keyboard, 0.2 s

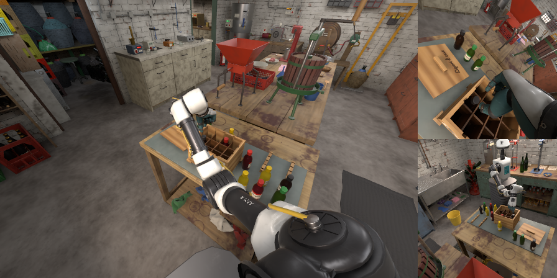R -18 459 594, 1 100 0, 34 0 94, 18, tips 15 23 124, 15 70 126, 6 43 74, -10 40 66, -21 39 59. Base. Head -35 40. Camera 664, 1 67 74, 100 -2 0

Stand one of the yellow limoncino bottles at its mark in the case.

> d2 f1 w1 B 2 9 -1.3
